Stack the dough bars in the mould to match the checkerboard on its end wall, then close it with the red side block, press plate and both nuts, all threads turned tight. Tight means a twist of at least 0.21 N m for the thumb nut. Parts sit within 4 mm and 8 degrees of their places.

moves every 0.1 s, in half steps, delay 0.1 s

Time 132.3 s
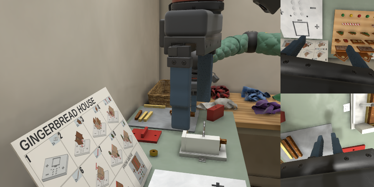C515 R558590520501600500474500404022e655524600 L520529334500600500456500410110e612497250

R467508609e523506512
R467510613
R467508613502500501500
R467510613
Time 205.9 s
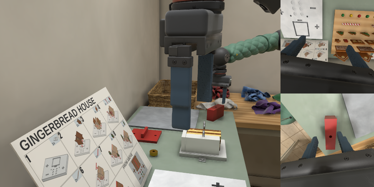C515 R596592552500600500419500558052e705523615 L520529334500600500456500410110e612497250

R505510518500528500500
R502508507500518500500
hold
R502500501502502501500
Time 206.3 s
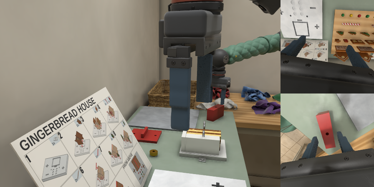C515 R596594554500600500428500569052e706524615 L520529334500600500456500410110e612497250

R504498501
hold
R502500501
R502510501
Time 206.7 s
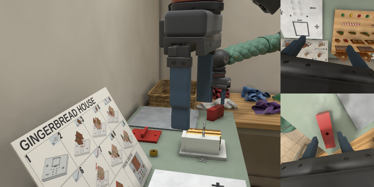C515 R596595555500600500428499569052e706524615 L520529334500600500456500410110e612497250

R502520501498498499500
R502524501
R504520501
R504512499
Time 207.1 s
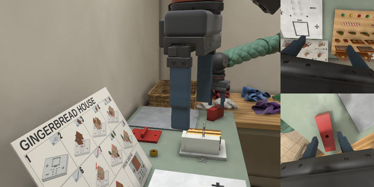C515 R596599555500600500427500569052e706526615 L520529334500600500456500410110e612497250

R503504499
R502500501
hold
R502498501500500500472
R502498501
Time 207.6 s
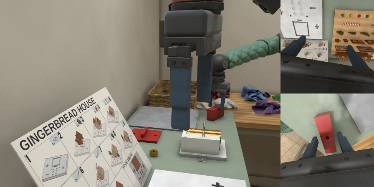C515 R596600554500600500427500569052e705526615 L520529334500600500456500410110e612497250

hold
hold
hold
hold
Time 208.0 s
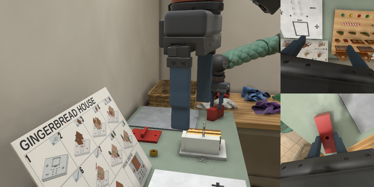C515 R596600554500600500427500569034e705526615 L520529334500600500456500410110e612497250

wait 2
R502484501500498500500e494490500
R503472499500492500500e494484500
R500466494500480500500
R497472484500470500500
R490476472500464500500
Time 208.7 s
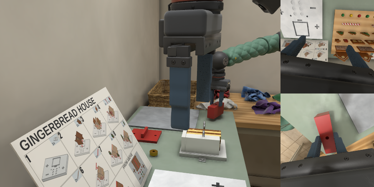C515 R595596554500600500421500562034e704524615 L520529334500600500456500410110e612496250

R484474459500460500500
R477474446500460500500
R472472436499460502500e432486488
R474476439499460502500e433486487
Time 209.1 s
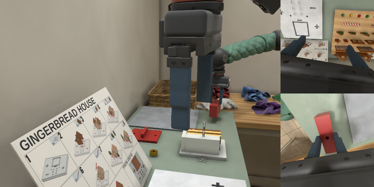C515 R591591544500600500407500537034e694521613 L520529334500600500456500410110e612497250

R477478446500460500500e437486486
R481480450500462500500
R481482450500462500500
R481482450500460500500
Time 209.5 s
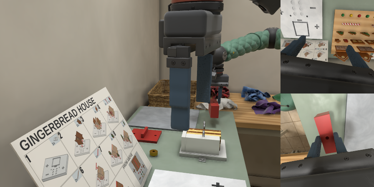C515 R586587533500600500401500510034e683519611 L520529334500600500456500410110e612497250

R479482449500458500500
R478480451499460502500
R479480449499460502500e442488479
R481480450500462500500e438488476
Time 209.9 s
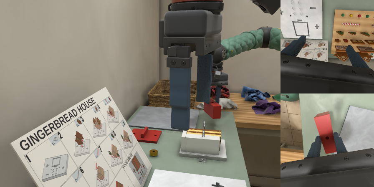C515 R581584522500600500402500481034e672517607 L519530334500600500456500410110e612497250

R479480449500460500500e440488476
R479482449498460499500
R479482449498460499500
R481482450500462500500
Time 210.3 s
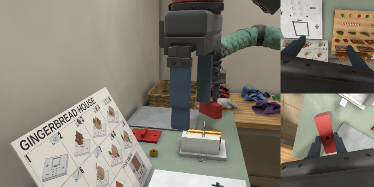C515 R576581511500600500411500454034e661515603 L520529334500600500456500410110e612497250

R481482450499462502500
R481480450499460502500
R481480450499460502500e443492467
R477478442500460500500e435488460
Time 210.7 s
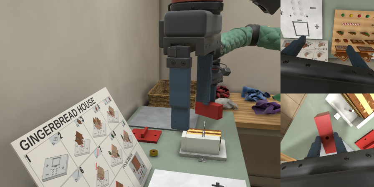C515 R571578501500600500428500431034e651514597 L520529334500600500456500410110e612497250

R474478437500460500500e432492457
R474480437500460500500e433498455
R477482442499460502500e440500457
R481486456499462502500e451500463
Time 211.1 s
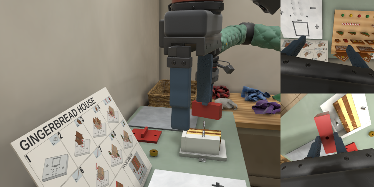C515 R566574488500600500450500413034e639512589 L519530334500600500456500410110e612497250

R488492471500466500500
R498498487500474500500
R502502494500482500500
R502502501
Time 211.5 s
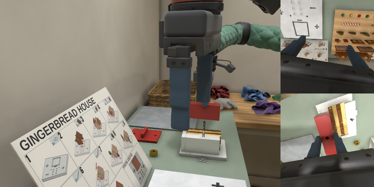C515 R563574482500600500471500404034e635512586 L520529334500600500456500410110e612497250

hold
hold
hold
R504498501499498502500
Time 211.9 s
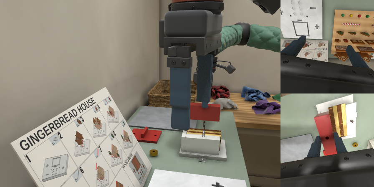C515 R563574482500600500473500404034e635512586 L520529334500600500456500410110e612497250

R504502501
R506506500500498500500
R504508499500498500500
R504508501
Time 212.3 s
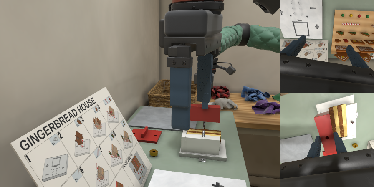C515 R563576482500600500474500403034e635513586 L520529334500600500456500410110e612497250

R504508501
R504508501
R502508501
R502508501
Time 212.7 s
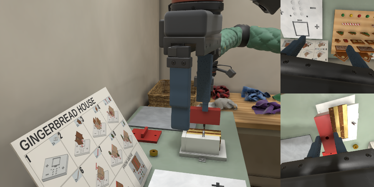C515 R563578482500600500474500403034e635515587 L520529334500600500456500410110e612497250

R502508501
R504508501
R504508501
R502508501
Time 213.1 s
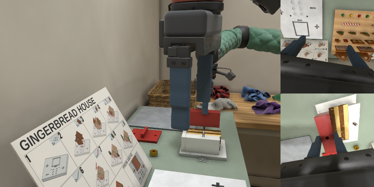C515 R563581482500600500474500403034e634516587 L520529334500600500456500410110e612497250

R502506501
R502506501
R504508501
R504508499
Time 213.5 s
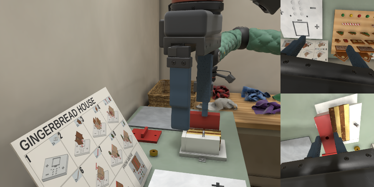C515 R563583482500600500474500403034e634518587 L520529334500600500456500410110e612497250

R504508501
R502508501
R502508501
R502508501
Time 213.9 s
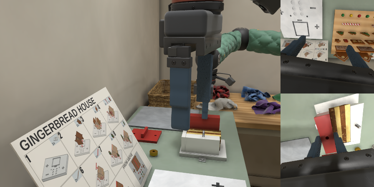C515 R563586482499600500474500403034e634519587 L520529334500600500456500410110e612497250

R504508501
R504508501e492504493
R504508501
R502508501
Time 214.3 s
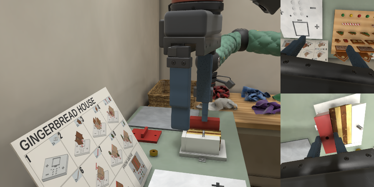C515 R563588482499600500474500403034e634519587 L520529334500600500456500410110e612497250

R502508501
R502506501
R502506501
R504508501
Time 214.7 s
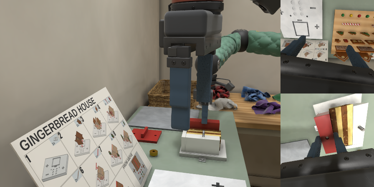C515 R563590482500600500474500403034e634521587 L520529334500600500456500410110e612497250

R504508501
R502508501
R502508501
R504508501
